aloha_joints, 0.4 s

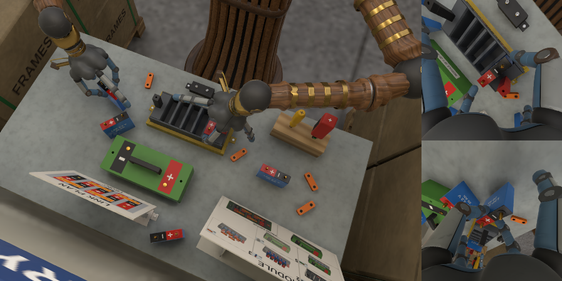R joints 71 80 -94 117 87 -72 -114, 618 -281 931, 12 32 -94, -94 35 0, 20, tips 0 -19 178, 115 0 177, 1 20 178, -116 0 177. L joints 54 81 -94 119 90 -70 64, 588 104 945, 0 -39 -92, -100 -1 0, 111, tips 0 65 179, 146 0 157, 0 -65 179, -146 0 157. Torso joints 303. Base. Camera 946 238 1897, -29 -12 -95, -38 92 0
[0.940, 1.414, -1.639, 2.080, 1.567, -1.227, 1.121, 0.57, 0.000, 0.065, 0.179, 0.146, 0.000, 0.157, 0.000, -0.065, 0.179, -0.146, 0.000, 0.157, 1.232, 1.402, -1.645, 2.039, 1.526, -1.259, -1.995, 0.10, 0.000, -0.019, 0.178, 0.115, 0.000, 0.177, 0.001, 0.020, 0.178, -0.116, 0.000, 0.177, 0.303, 0.000, 0.000, 0.000]

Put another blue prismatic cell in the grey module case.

[0.956, 1.491, -1.588, 2.032, 1.675, -1.305, 1.252, 0.59, 0.000, 0.068, 0.179, 0.146, 0.000, 0.158, 0.000, -0.068, 0.179, -0.145, 0.000, 0.157, 1.197, 1.498, -1.528, 2.141, 1.552, -1.295, -1.632, 0.03, 0.000, 0.009, 0.159, 0.115, 0.000, 0.177, 0.000, -0.019, 0.149, -0.115, 0.000, 0.177, 0.303, 0.000, 0.000, 0.000]
